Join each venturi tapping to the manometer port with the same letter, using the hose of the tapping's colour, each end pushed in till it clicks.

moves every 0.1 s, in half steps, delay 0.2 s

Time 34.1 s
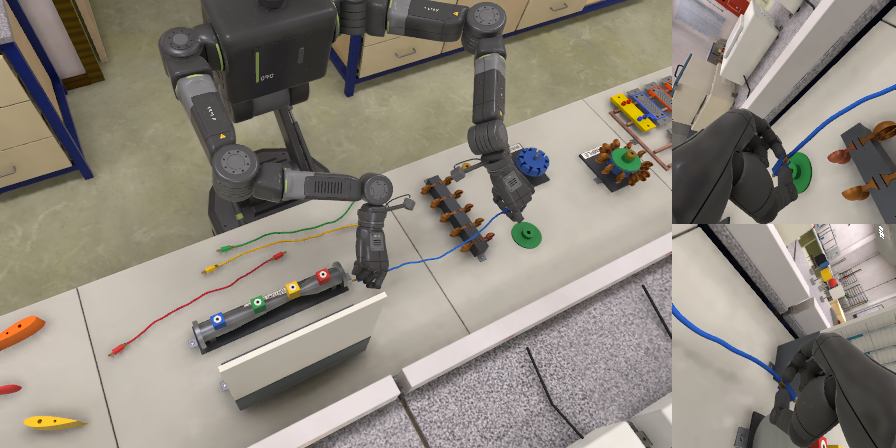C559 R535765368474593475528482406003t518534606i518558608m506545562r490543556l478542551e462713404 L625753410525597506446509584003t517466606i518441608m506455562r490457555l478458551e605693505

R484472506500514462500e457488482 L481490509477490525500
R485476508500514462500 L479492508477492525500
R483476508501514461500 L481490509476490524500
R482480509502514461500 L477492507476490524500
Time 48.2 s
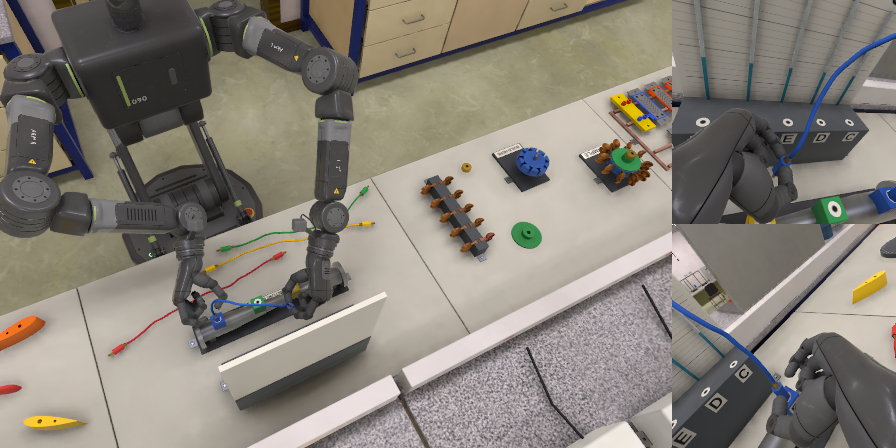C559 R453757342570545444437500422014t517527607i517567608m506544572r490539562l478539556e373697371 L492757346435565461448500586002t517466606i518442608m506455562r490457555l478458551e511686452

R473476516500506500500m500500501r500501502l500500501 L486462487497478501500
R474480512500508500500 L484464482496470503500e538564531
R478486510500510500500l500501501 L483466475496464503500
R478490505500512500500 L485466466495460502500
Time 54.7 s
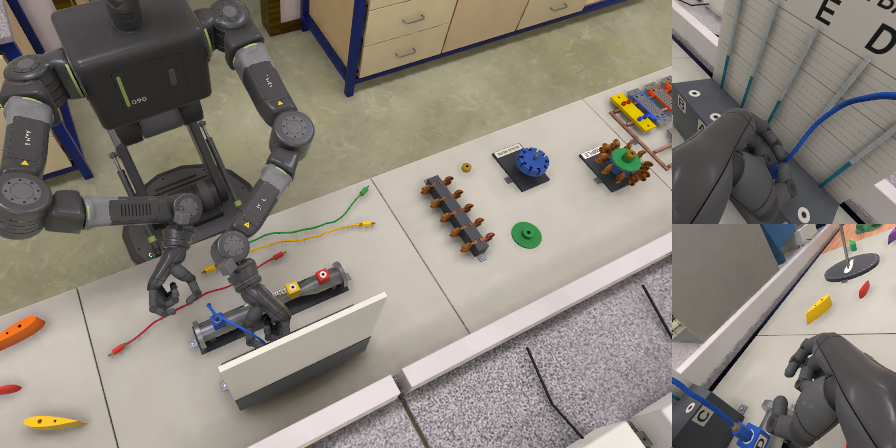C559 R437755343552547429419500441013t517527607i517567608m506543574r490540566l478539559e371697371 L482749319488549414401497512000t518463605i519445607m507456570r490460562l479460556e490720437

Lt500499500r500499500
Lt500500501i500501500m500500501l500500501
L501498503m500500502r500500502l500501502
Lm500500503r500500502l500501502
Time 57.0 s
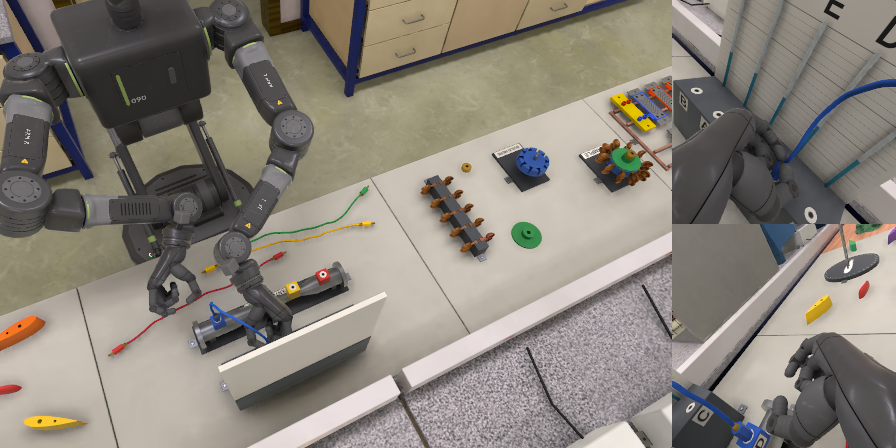C559 R437755343552547428419500441013t517527607i517567608m506543574r490540566l478539559e371697371 L483751320488548413401498513000t519464606i519445606m506457573r490459565l479461559e491721437

L497486501r500500498
hold
hold
Lr500500501
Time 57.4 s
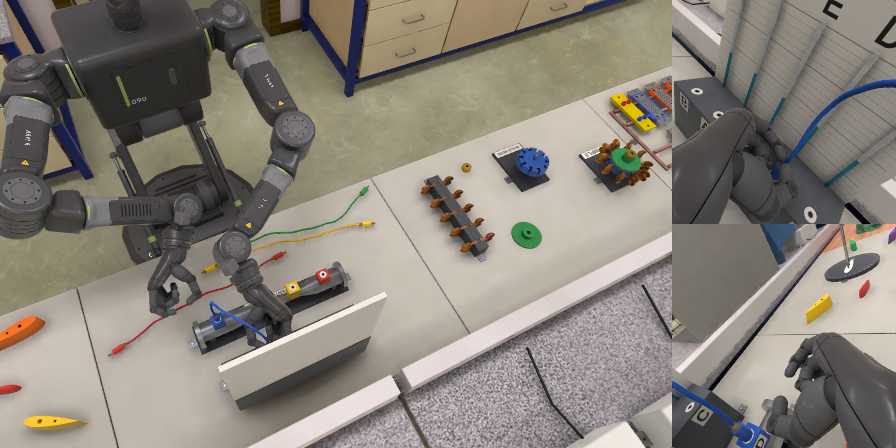C559 R437755343552547429419500441013t517527607i517567608m506543574r490540566l478539559e371697371 L482751320488550414401497512000t518464606i519445608m506456571r490459563l479461557e491721437

L501494503m500500501
Ll500500501
Lt500499500r500500501
Lm500500501
L501496503r500500501
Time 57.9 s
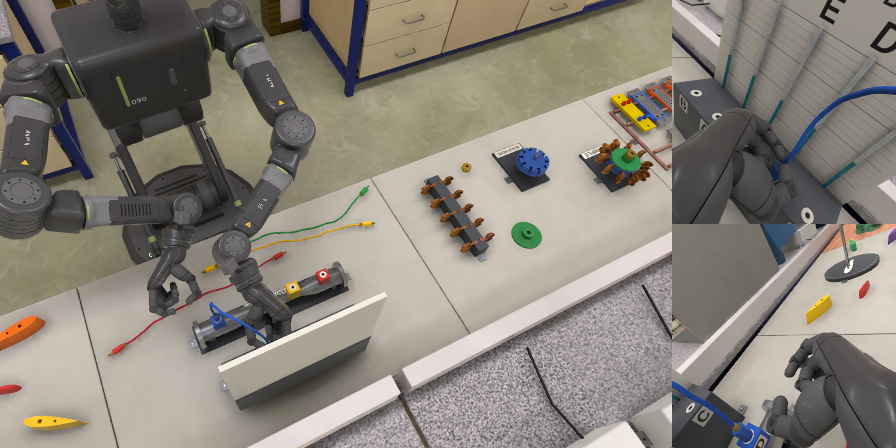C559 R437755343552547429419500441013t517527607i517567608m506543574r490540566l478539559e371697371 L482750320488549414401497513000t517464607i519445608m506456571r490459564l478461558e491720437

L501496503m500500501
Lm500500501
Lt501499499l501500501
hold
Lr500500501
Lt501500499i500499500m500500501
L501498503t501504500i499494500
Lt500508500i498489500m500500501r500501501
Lt500508501i498489500m500500501l500500501
hold
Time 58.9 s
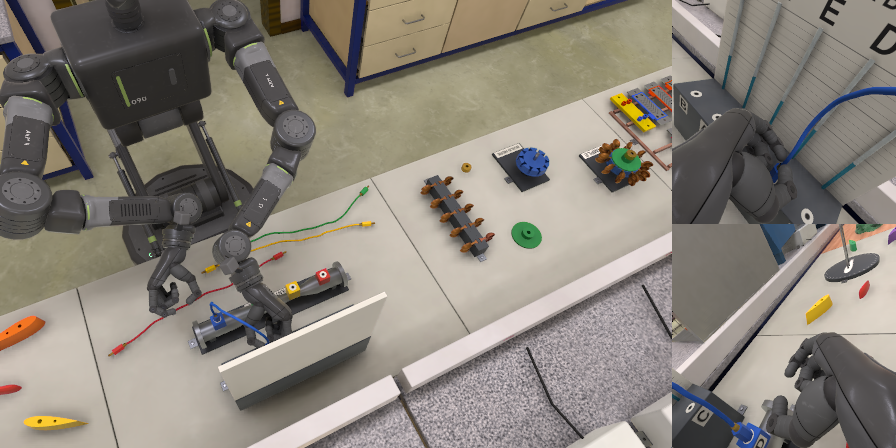C559 R437755343552547429419500441013t517527607i517567608m506543574r490540566l478539559e371697371 L483749320488549414401497512000t517465606i519444608m506456573r490459565l479461559e491720437

Lt500502500
L500496504
L499492506t500500499
L501490512
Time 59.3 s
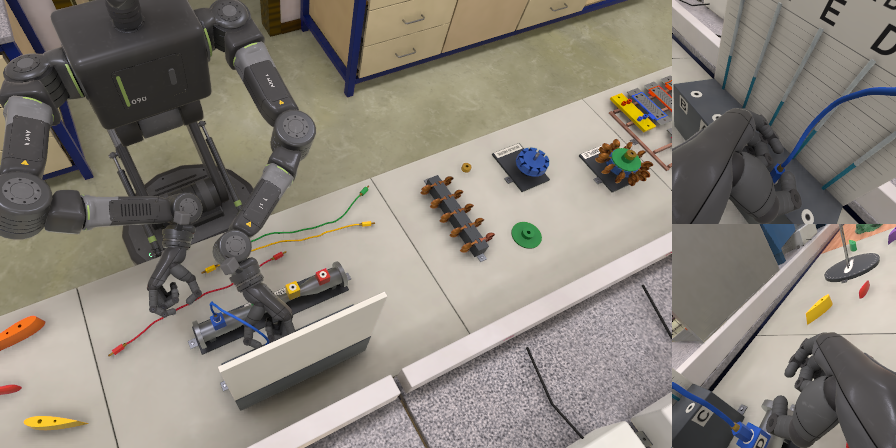C559 R437755343552547429419500441013t517527607i517567608m506543574r490540566l478539559e371697371 L483749320488549414401497512013t517473607i517433608m506456574r491460566l479461560e491720437

L502488519
L503486526
L504482530
L505478533e529490518
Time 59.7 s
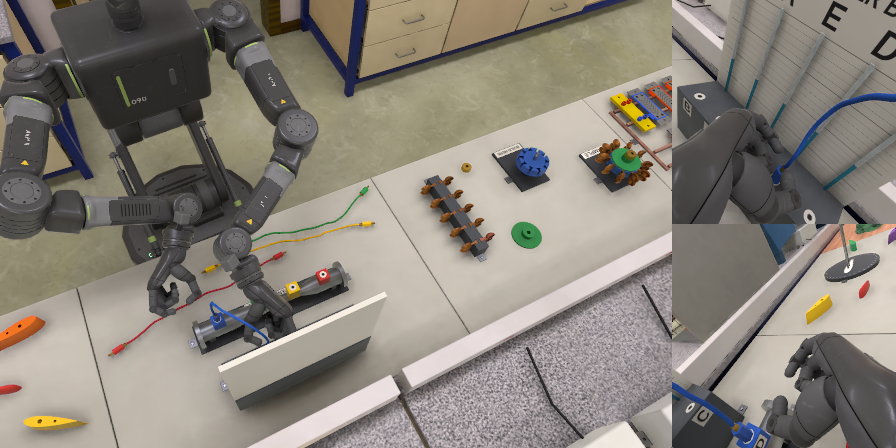C559 R437755343552547429419500441013t517527607i517567608m506543574r490540566l478539559e371697371 L483748322488549414401497512013t517473606i517433608m506456574r491460566l479461560e493720438

L504476535e531486519
L502478529
hold
hold
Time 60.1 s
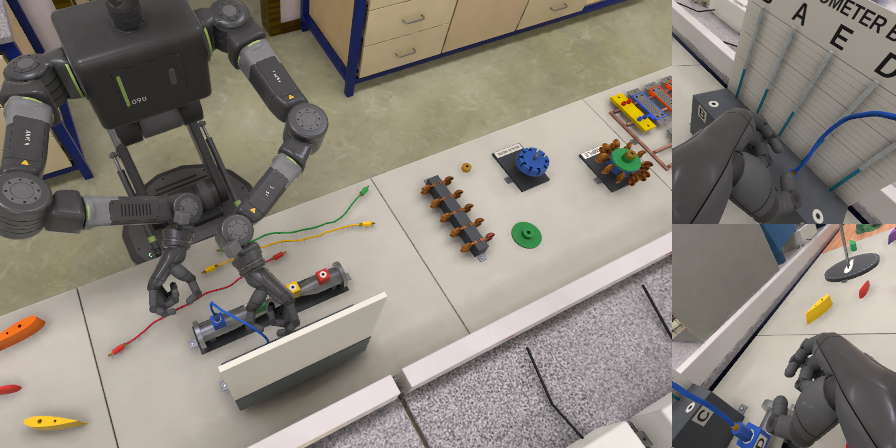C559 R437755343552547429419500441013t517527607i517567608m506543574r490540566l478539559e371697371 L484745327488549414401497513013t517473606i517433608m506456574r491460566l479461560e499718442

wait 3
L499498502
hold
hold
L499498502
R503498504499498502500
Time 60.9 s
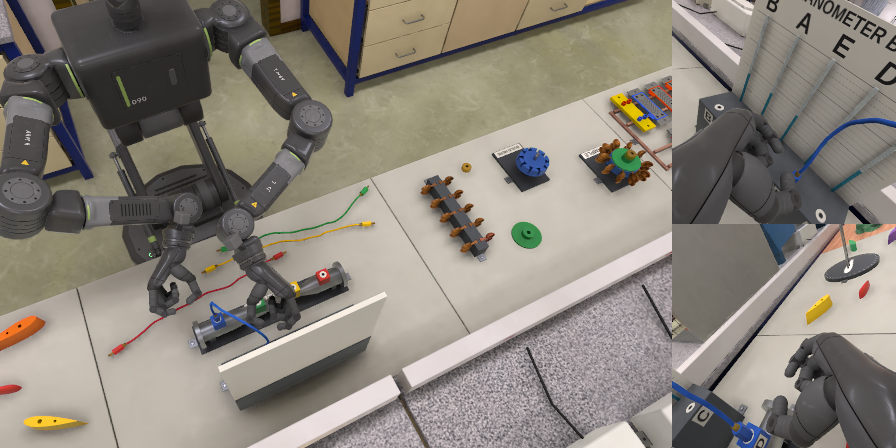C559 R437755343552547429419500441013t517527607i517567608m506543574r490540566l478539559e371697371 L484744329488549414401497512013t517473606i517433608m506456574r491460566l479461560e501718443

R506500507500496509500
R511504514502494519500
R518508519506492529500e522500506
R523512526509488537500e530504507
R524514533511486547500e535504510
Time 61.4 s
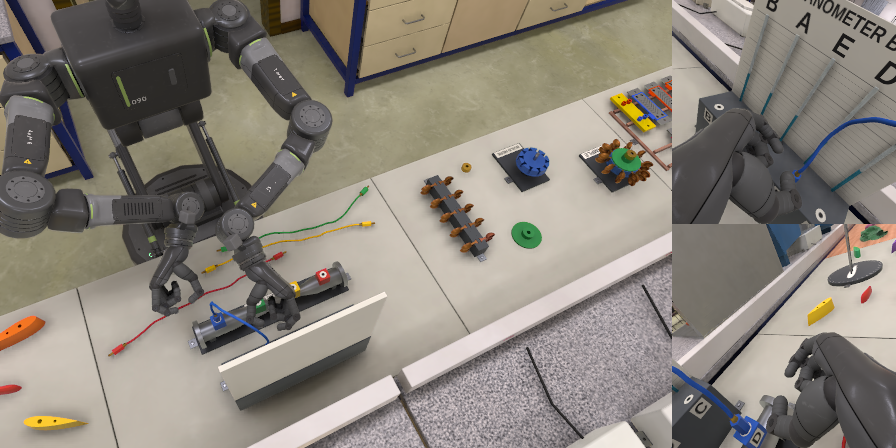C559 R439756345550552431421494439013t517527607i517567608m506543574r490540566l478539559e372697371 L484744329488549414401497512013t517473606i517433608m506456574r491460566l479461560e501718443

R528518539512482554500e542504513
R531518547514478560500e546504515
R530522554518476566500e549506518
R529522562520472571500e551506519
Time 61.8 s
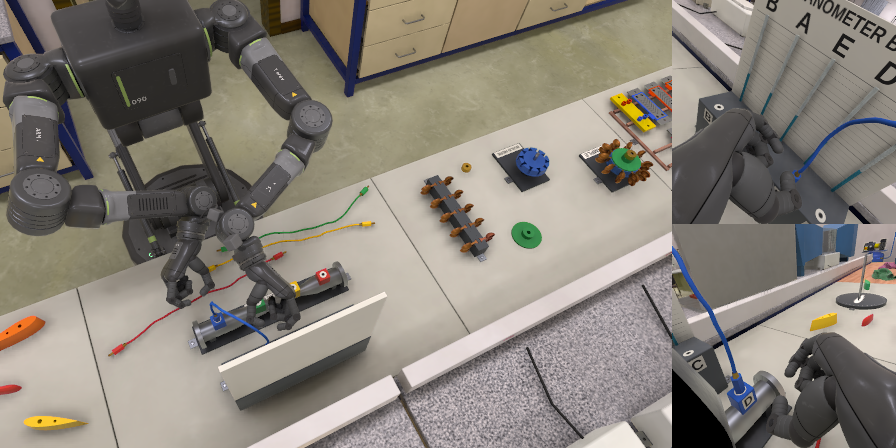C559 R443760351536571440433476430013t517527607i517567608m506543574r490540566l478539559e379697373 L484744329488549414401497512013t517473606i517433608m506456574r491460566l479461560e501718443

R527518565522470572500e551506524
R522520572525468574500e553508524
R519516573525468574500e551506528
R516514576526466572500e549508527
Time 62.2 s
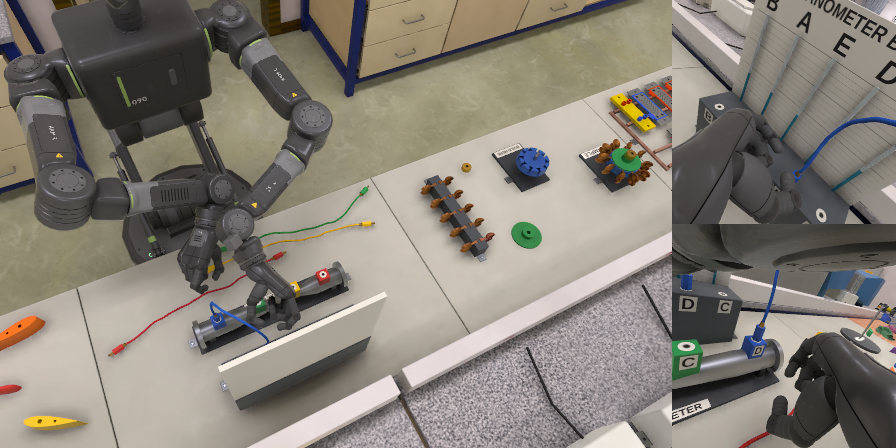C559 R448765364508589456463461415013t517527607i517567608m506543574r490540566l478539559e389698377 L484744329488549414401497512013t517473606i517433608m506456574r491460566l479461560e501718443

R512508574526464567500e545506527
R508506572526466563500e542506528
R505502564524468557500e539504529
R503500559523472550500e534504527
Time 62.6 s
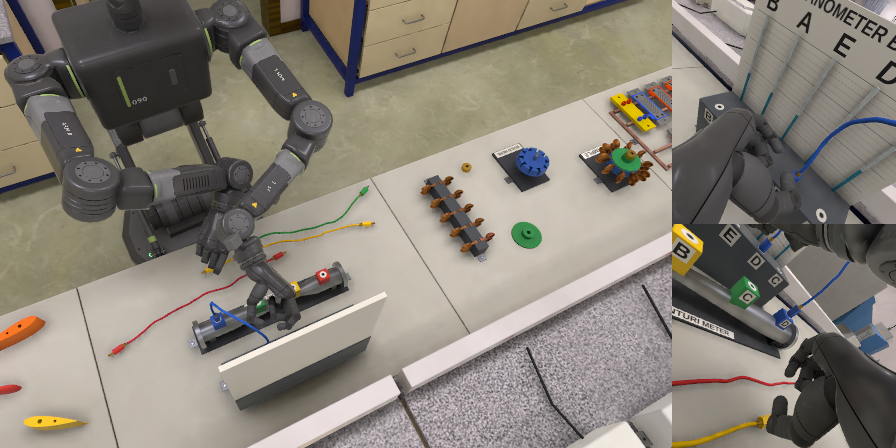C559 R450768379472591470501469405013t517527607i517567608m506543574r490540566l478539559e399700382 L484744329488549414401497512013t517473606i517433608m506456574r491460566l479461560e501718443

R502500552522474543500e527506522
R500498542517478534500e521506516
R498498532512484526500
R497496521508490517500
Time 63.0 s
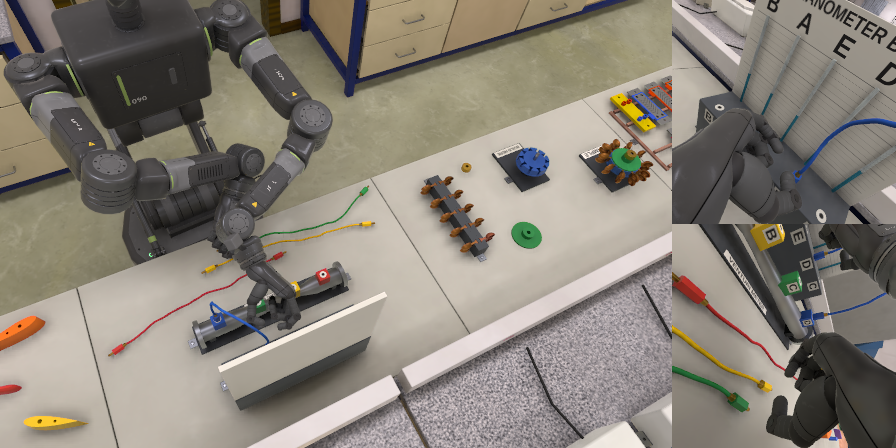C559 R450768390449582476527489404013t517527607i517567608m506543574r490540566l478539559e405700387 L484744329488549414401497512013t517473606i517433608m506456574r491460566l479461560e500718443

R499496511505494509500
hold
hold
hold
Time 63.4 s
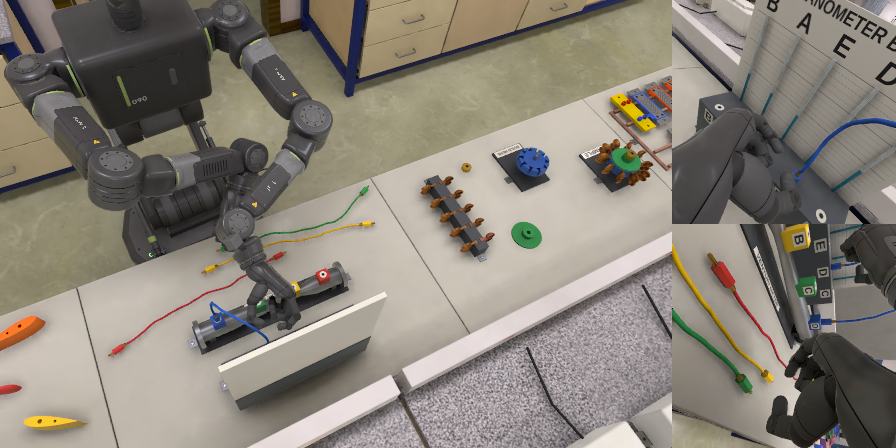C559 R450768393441577476534497406013t517527607i517567608m506543574r490540566l478539559e408700389 L484744329488549414401497513013t517473606i517433608m506456574r491460566l479461560e501718443

hold
hold
R497500501
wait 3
Rt500502500i500497500e497508496 L503492517503500499500t500498500i500503500
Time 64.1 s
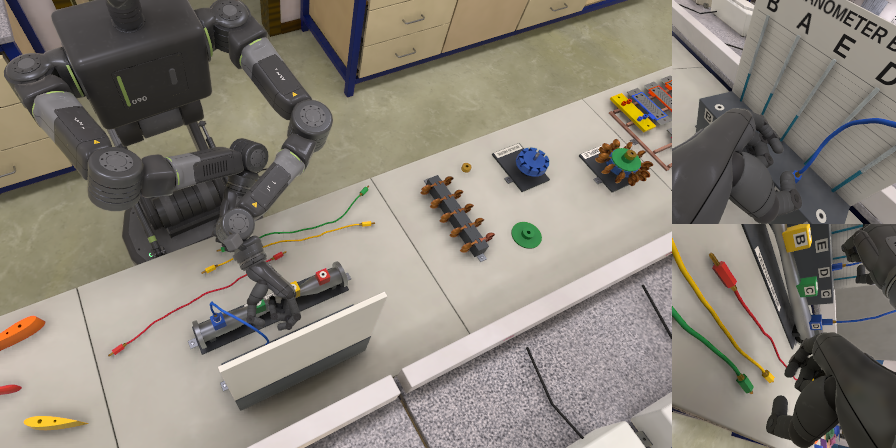C559 R450768393442578476534497406013t517527607i517567608m506543574r490540566l478539559e408701389 L484744329488549414401497512013t517473606i517433608m506456574r491460566l479461560e501718443

Rt500503499i500497499m500500499 L510486536505502498500t500497499i500503499l500500499
Rt500502500i500498500m500501500 L519482553514504493500t500498500i500502500l500500499
Rt500502499i500498499m500500499 L524484562526506488500t500498499i500502499
Rt501505498i501495498m500500497r500500497l501500498 L528490568532508484500t500496499i501505498m500500497r500500498l500500498e543462535
Rt500499500i500499500m500500501r499500500l501500500e496508498 L531496572536510484500t500501500i500501500m501500500r499500500l500500501e541460539
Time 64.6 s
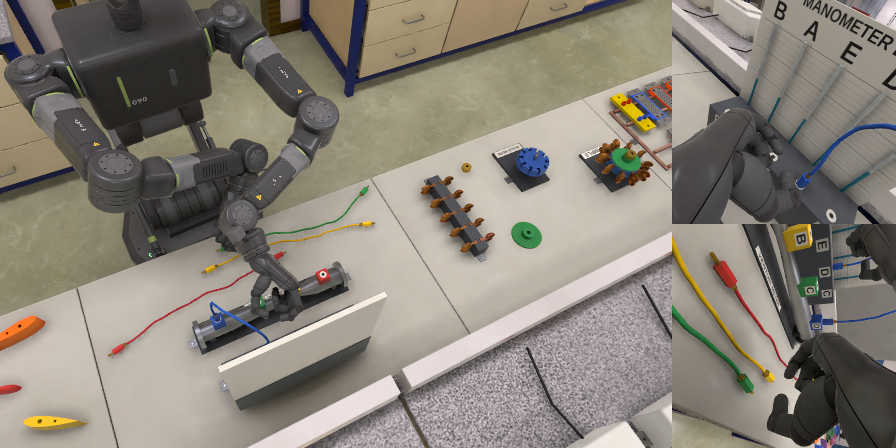C559 R449768393442578476534497406010t517529606i518565607m506543574r490540566l478539559e408702389 L486742335488553416401498513010t517470606i518435608m506456574r491460566l479461559e505717447

Rt500498501i500501501r500500501 L534498578536510484500t500502501i500499501m500500501l500500501e543462544
Rm500500502l500500501 L538500584536510484500t500502501e542468548
L543506588536508484500e542472553
L544506591534508483500e538472555
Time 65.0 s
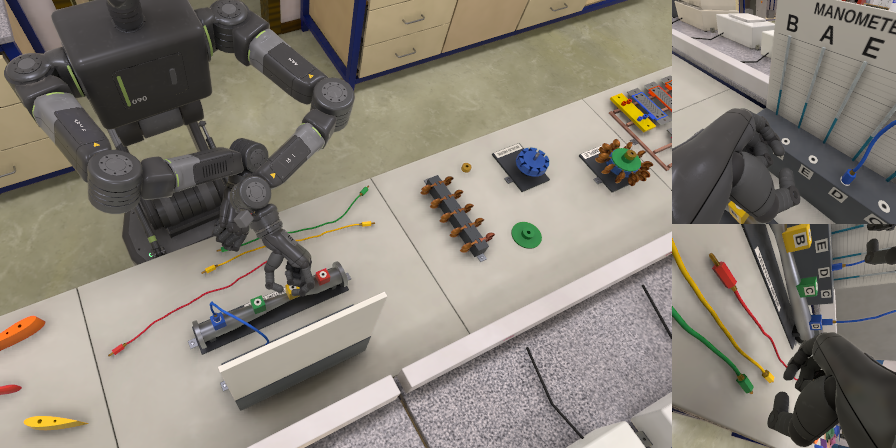C559 R450768393442578476534497406008t518530606i518563607m506543574r490540566l479539559e407703389 L493742349490572431402505520008t517470606i518437607m507457574r490460566l479461559e514709454

L545510594534510483500
L545510594534510485500
L545512594534508485500
L545514594534508485500e527480561
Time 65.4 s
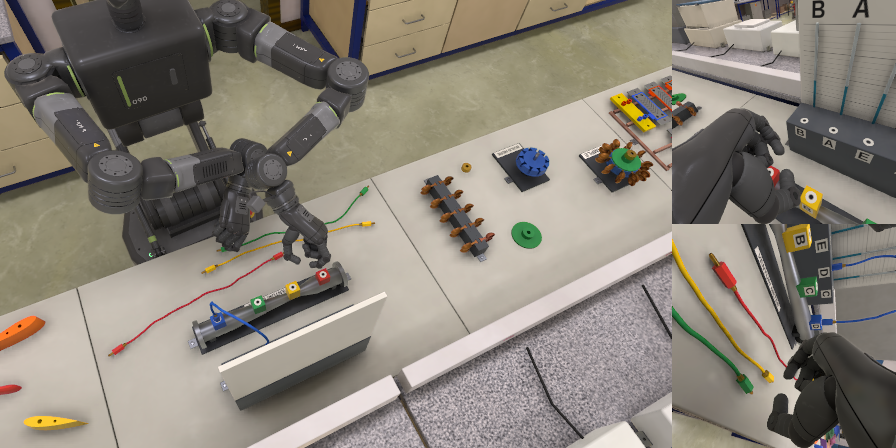C559 R450768393442578476534497406009t518529606i518564608m506543574r490540566l479539559e407703389 L502744368495586450404511528009t517470606i518436608m506457574r490460566l478461559e522704466

L546516592534508485500e523482559
L546516592534508485500e523484564
L545520594534508485500e520490562
L546518592534508485500
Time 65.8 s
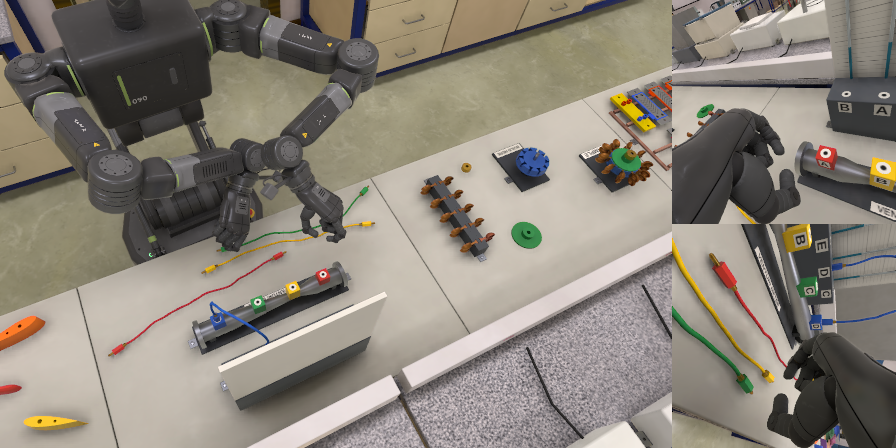C559 R450768393442578476534497406009t518529606i518564608m506543574r490540566l479539559e407702389 L512748387503595470408514536009t517470606i518436608m506457574r490460566l478461559e528701478

L546520592534508485500
L544522591534508485500
L545524589534508483500
L544526586536510484500e504496548
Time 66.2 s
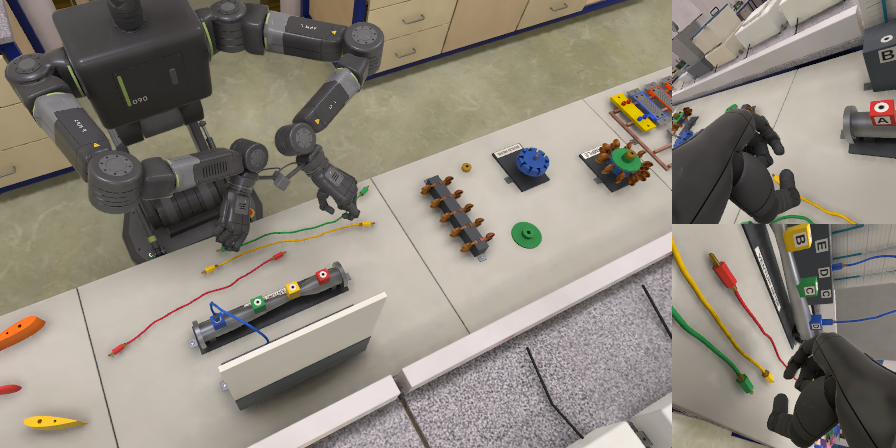C559 R450768393442578476534497406009t518529606i518564608m506543574r490540566l479539559e407703389 L521752406511599492411514544009t517470606i518436608m506457574r490460566l478461559e531699490

L540528580536510484500
L536526574536510484500
L532528568536508484500
L529528560536508484500
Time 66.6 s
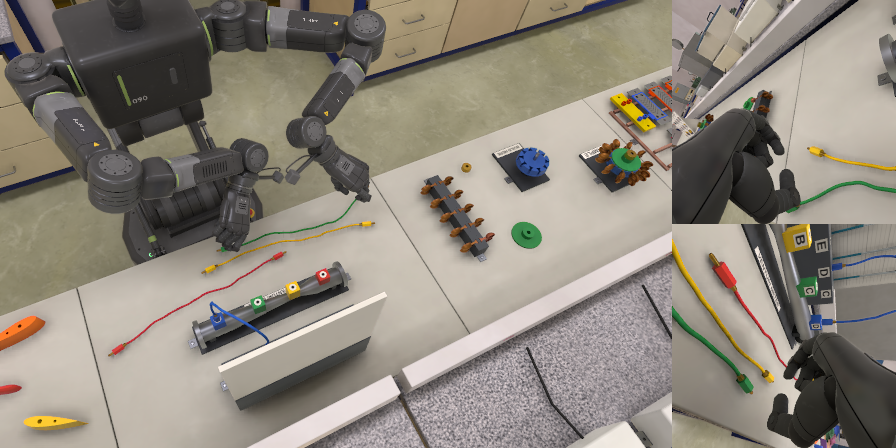C559 R450768393442578476534497406009t518529606i518564608m506543574r490540566l479539559e407702389 L531758423522597514416512553009t517470606i518436608m506457574r490460566l478461559e533699500

L522528552535508481500
L519528544534510483500
L513528533529508485500
L510526522522506490500
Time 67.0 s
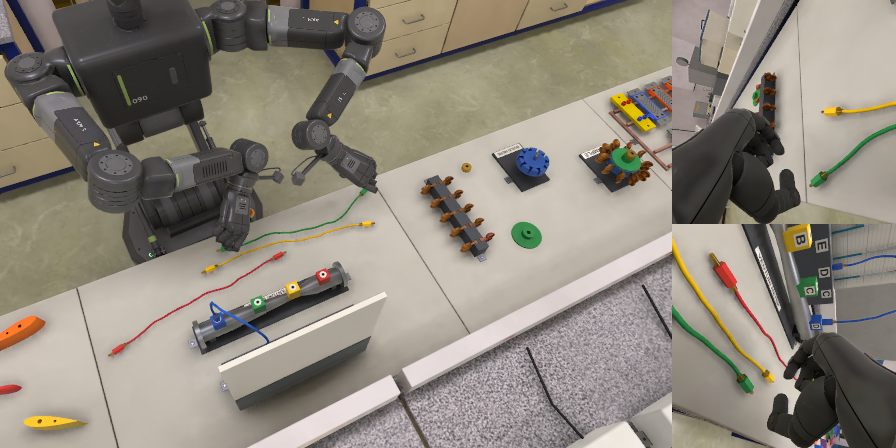C559 R450768393442578476534497406009t518529606i518564608m506543574r490540566l479539559e407703389 L538764438536586537421507561009t517470606i518436608m506457574r490460566l478461559e533701504

L503516512512502492500
Le500496491
hold
L496496498500500500500
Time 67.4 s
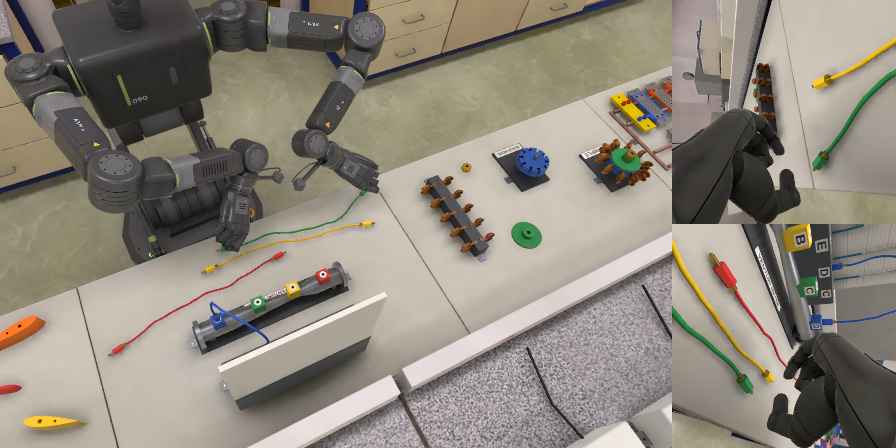C559 R450768393442578476534497406009t518529606i518564608m506543574r490540566l479539559e407703389 L540768442543578546423504564009t517470606i518436608m506457574r490460566l478461559e533702502

hold
R497508501 L499508502
R499524502e501526503 L503526504
R499540502e501544503 L503540504500502500500
